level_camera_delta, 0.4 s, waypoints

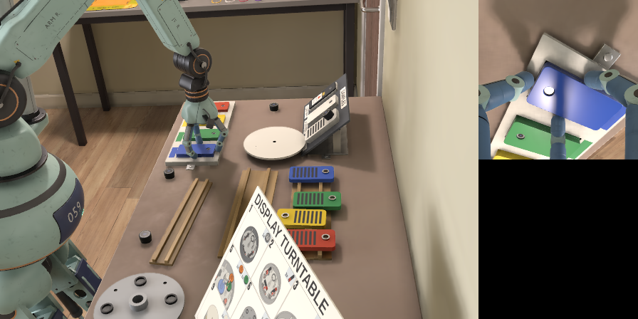R -170 773 1321, -1 100 1, -99 -1 14, 62, tips 0 -38 146, 34 20 147, -34 19 147. Base. Camera 803, -5 53 85, 100 10 0

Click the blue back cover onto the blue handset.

R500496500500500500505t500497500i501501500m499501500
